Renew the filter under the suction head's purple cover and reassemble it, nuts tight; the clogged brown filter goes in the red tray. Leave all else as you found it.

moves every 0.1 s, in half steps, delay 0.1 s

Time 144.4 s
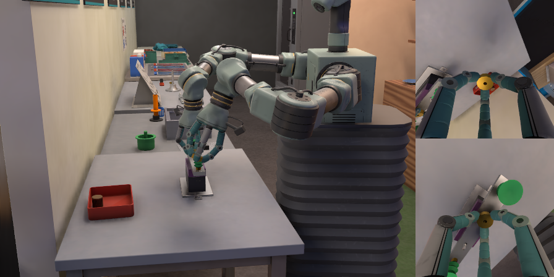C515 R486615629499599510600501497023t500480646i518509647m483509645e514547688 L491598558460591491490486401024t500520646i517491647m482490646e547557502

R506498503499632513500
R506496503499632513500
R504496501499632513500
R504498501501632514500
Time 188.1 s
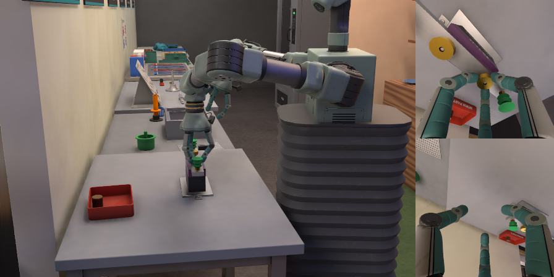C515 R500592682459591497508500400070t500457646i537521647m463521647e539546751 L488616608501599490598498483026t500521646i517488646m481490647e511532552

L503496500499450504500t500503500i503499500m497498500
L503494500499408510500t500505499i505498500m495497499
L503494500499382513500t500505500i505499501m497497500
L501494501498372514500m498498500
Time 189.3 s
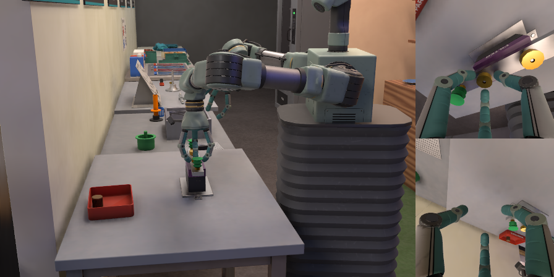C515 R500592682459591497508501400070t500457646i537521647m463521647e539546751 L489615609501599489483511598040t500527646i524486647m475486647e511539550

L501498499498370514500
L503498497498370514500
L501498499498370514500
L503498500498370514500
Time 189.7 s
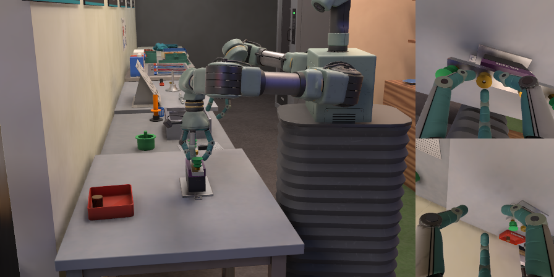C515 R500592682459591497508500400070t500457646i537521647m463521647e539546751 L488615609501599489417507555038t500527646i523488646m476486647e510544549

L504500498498368514500
L506498497499368516500i502496501
L503498497499370516500i501499500
L501498499499370513500
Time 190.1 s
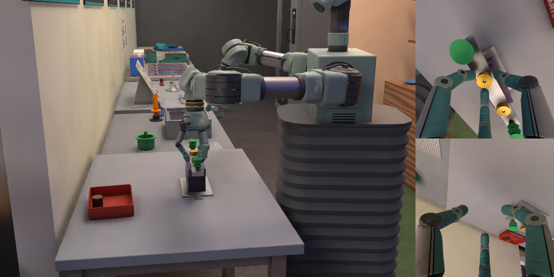C515 R500592682459591497508500400070t500457646i537521647m463521647e539546751 L489615609501599489402499478039t500527646i524486647m476486647e510549548

L503498500499370513500
L503498500499370513500
L503498500498370514500
L501500499498370514500
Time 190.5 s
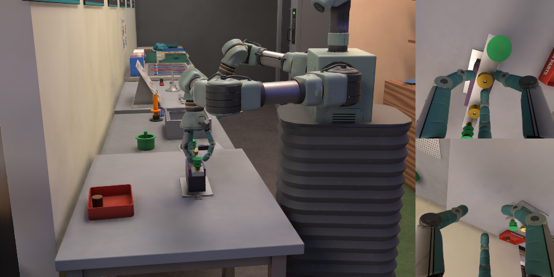C515 R500592682459591497508500400070t500457646i537521647m463521647e539546751 L489615609501599490456491411039t500527646i524486647m476486647e510556548

L501500499498370514500
L503502497499370513500
L504502498499370513500t500496500i496503500m505503500
L503502497498370514500
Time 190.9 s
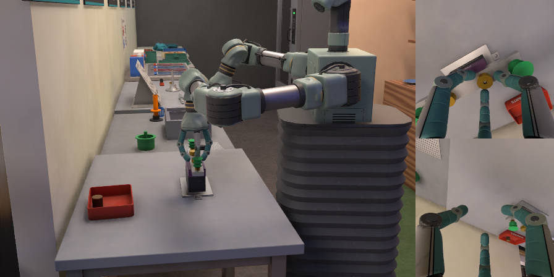C515 R500592682459591497508500400070t500457646i537521647m463521647e539546751 L488615608501599490525490404039t500527646i524486647m476486647e510561548

L501500499498394511500t500496500i496502500m505503500
L503498500499436507500t500496501i495502500m505503500
L503498500t500496501i496502500m505503500
Lt500495500i496503500m501501499
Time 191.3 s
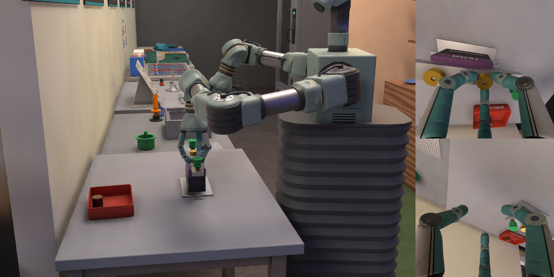C515 R500592682459591497508500400070t500457646i537521647m463521647e539546751 L488616608501599490574492433028t500522647i519489647m481489648e510566548

Lt500496498i496502498m506504497
L504498498500500500500t500490495i488507494m514509493
Lt500487493i484509491m518511490
L503498500500524497500t500488495
L503496500501566493500m517510491
